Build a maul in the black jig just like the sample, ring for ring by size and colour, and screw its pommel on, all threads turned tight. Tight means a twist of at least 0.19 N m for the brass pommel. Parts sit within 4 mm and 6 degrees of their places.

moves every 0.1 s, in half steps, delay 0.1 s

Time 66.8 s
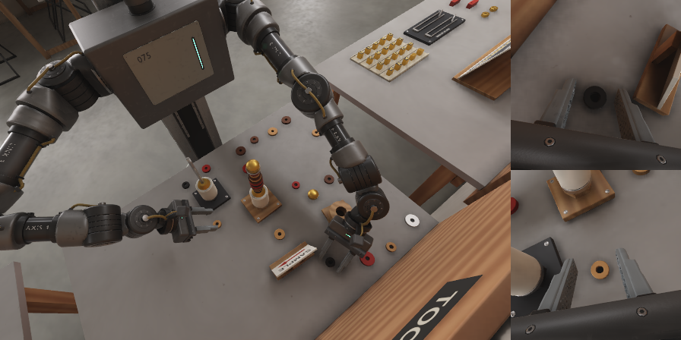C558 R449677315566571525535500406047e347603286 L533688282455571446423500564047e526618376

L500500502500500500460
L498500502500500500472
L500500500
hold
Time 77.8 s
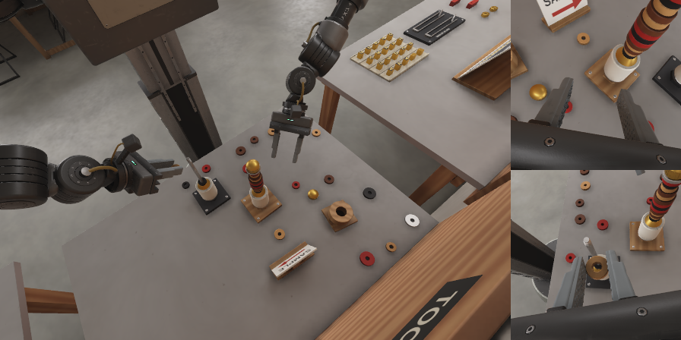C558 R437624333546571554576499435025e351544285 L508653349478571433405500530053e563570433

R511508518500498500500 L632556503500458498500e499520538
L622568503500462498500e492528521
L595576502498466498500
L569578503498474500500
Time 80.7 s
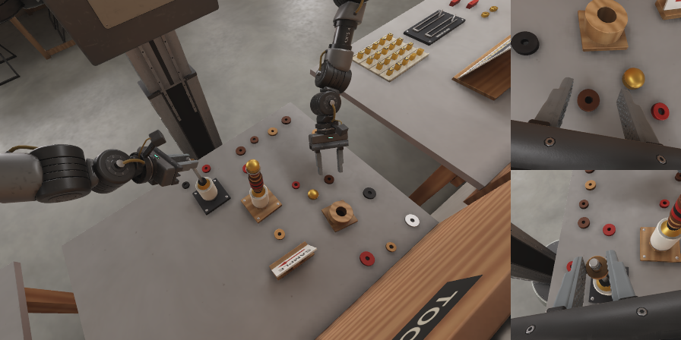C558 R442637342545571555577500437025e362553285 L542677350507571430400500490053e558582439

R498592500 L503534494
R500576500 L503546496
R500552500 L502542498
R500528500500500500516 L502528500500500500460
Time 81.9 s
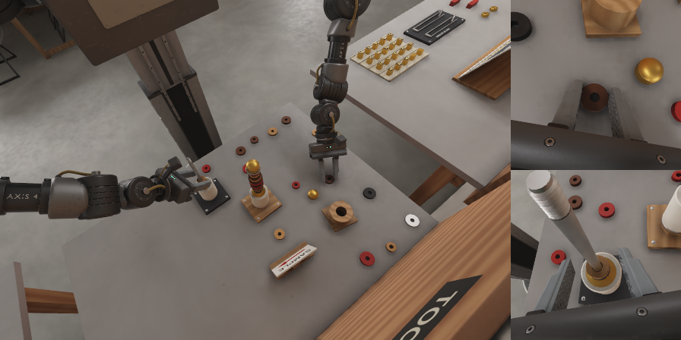C558 R442658342545570555578500437053e365568288 L543687349507571430400500490032e553589436

R488452455500506500500e472454489 L474428499500514500500e535446509
R502440435500514500500 L451400499500522500500
R547456425500524500500 L429390499500528500500
R593484426500530500500 L413394500500532500500
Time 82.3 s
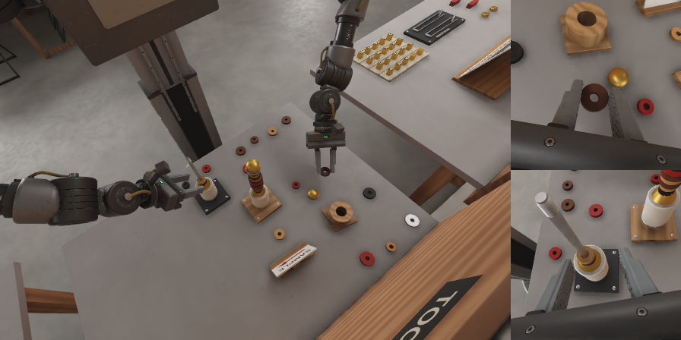C558 R442649331548571552573500432053e360560286 L536671349499571429400500502032e559580438

R621508433500536500500 L403402498500536500500
R629522441500542500500 L394408498500538502500
R628536447500544500500 L388414499502540502500e511450465
R625546451498546500500 L380416500502542500500e505452452
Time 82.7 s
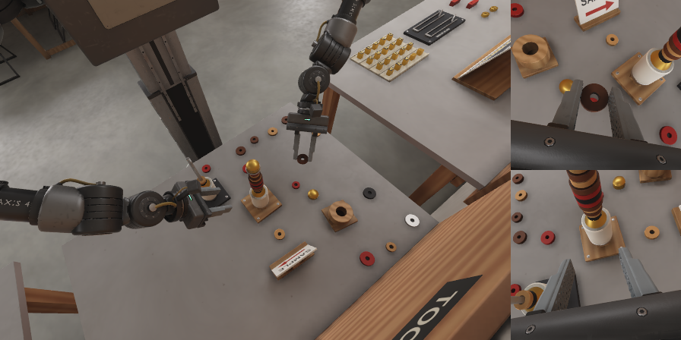C558 R466651318560571537552501415053e371563287 L515651349481571432404500527032e564568438

R619558453498546500500 L376422497500542500500e497458438
R612568458498544500500 L372428498500542500500e489462427
R594582465500538500500 L372436498500540500500e482464415
R574588473498530500500 L372440496500538502500
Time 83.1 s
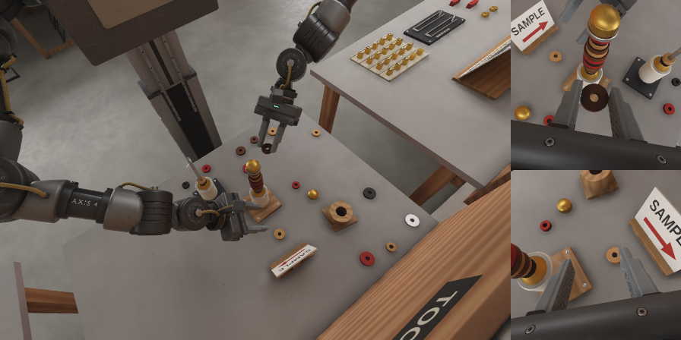C558 R491663308569571517524501403053e389576294 L490635349462571440416501554032e564559426

R543576486498522500500 L369446493502538502500
R518552493498514500500 L367452491502534500500
R503528496 L366466487500530500500e434478386
L377482483500526500500
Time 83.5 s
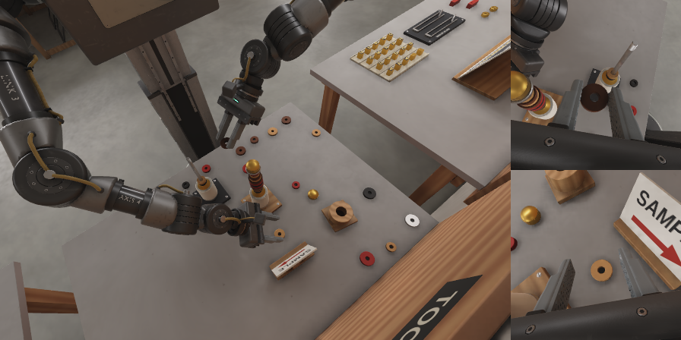C558 R499677305570571508511500401053e400588304 L463624347448571452432500574032e556553405

L412500481500518500500
L446508486500512500500
L477508494
hold
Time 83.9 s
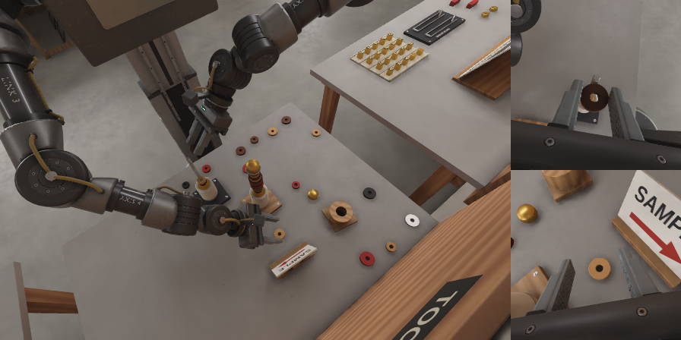C558 R499677305570571507510500401053e400589305 L446624344443571459442500581032e544553389

hold
hold
L491502492
L480502486
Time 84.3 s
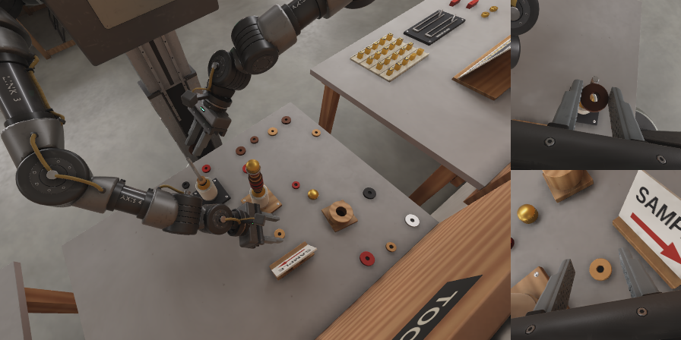C558 R499677305570571507510500401053e400589305 L445625343443571459442500581032e543553388

L475504481
L475504481
L482506486
L491506494
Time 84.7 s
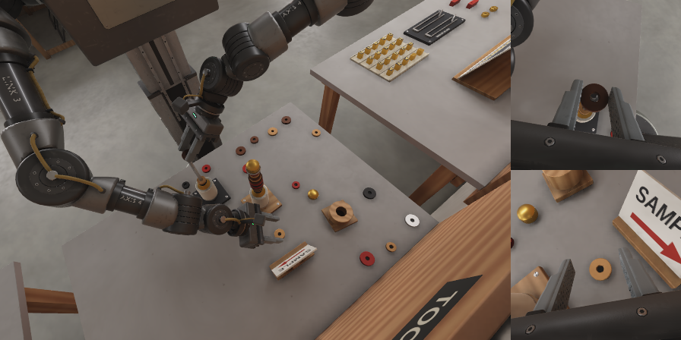C558 R499677305570571507510500401053e400589305 L440625340443571459442500581032e539554384

L496508499
L500508500
L500510500
L500512500
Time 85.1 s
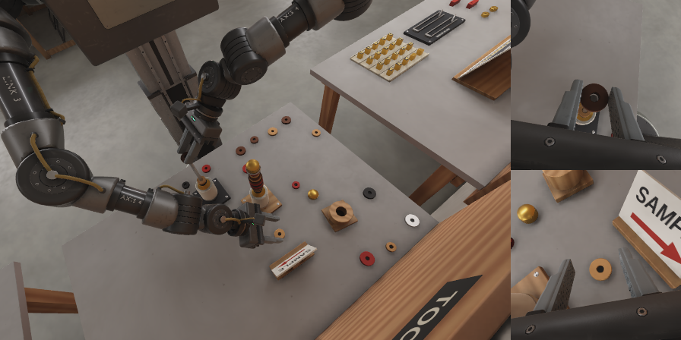C558 R499677305570571507510500401053e400589305 L440627339443571459442500581032e538556383

hold
hold
L500500500
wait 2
L500506500
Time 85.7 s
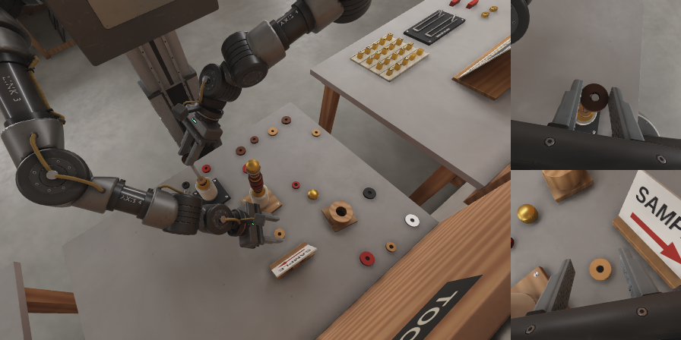C558 R499677305570571507510500401053e400589305 L440629339443571459442500581032e537558384

L500516500
L500538502
R502502502 L500558502
R504508503 L500578500e489558514
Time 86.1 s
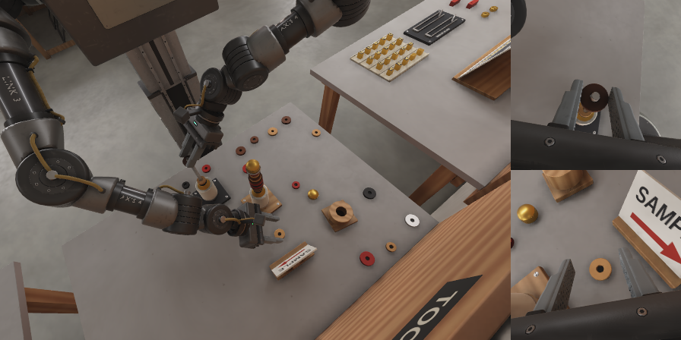C558 R499677305570571507510500401053e400589305 L440632339443571459442500581032e537561384

R508518501 L502588500e485562515
R508534501 L500586502e484560517
R506548501 L500574502e485552515
R504542503 L502546500
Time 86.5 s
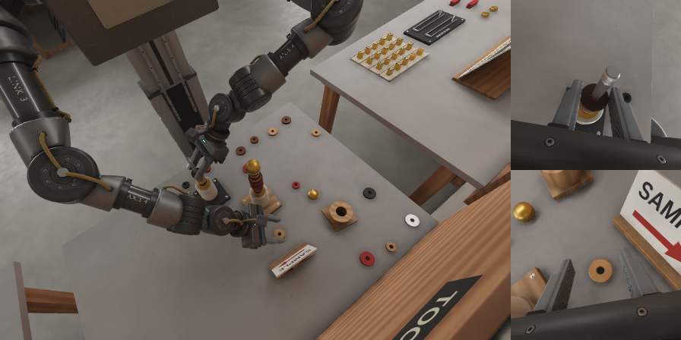C558 R500681306570571507510500401053e403591308 L440650339442571459442500581032e534573387

R500528500500500500460 L502524500500500500516
R498514500500500500460 L500510500
R500506500500500500460
R500500500
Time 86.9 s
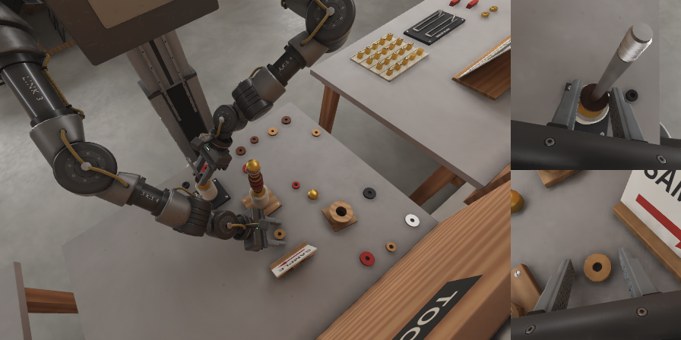C558 R500688306570571508510500401053e406595313 L440657339442571459442500581040e532578389

hold
hold
R500498500500500500460
R500498500500500500468
